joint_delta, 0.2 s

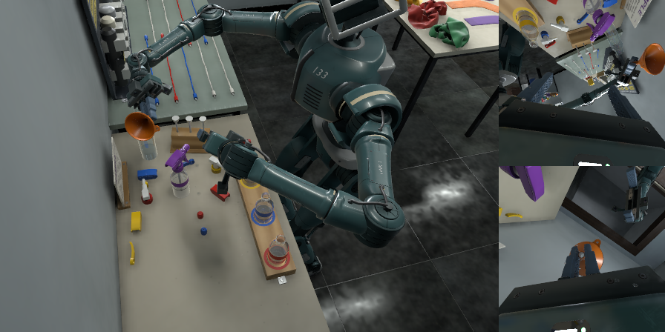R joints 87 30 -96 62 -6 59 -48, 585 -20 325, -3 99 -17, -71 10 69, 12. L joints 102 68 -92 110 -41 60 -93, 421 152 359, 2 -81 -58, 80 -34 50, 104. Torso joints 401. Base. Camera 564 803 1087, -21 -60 -78, -96 28 4

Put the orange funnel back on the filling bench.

R512499518545400408347497 B500500500
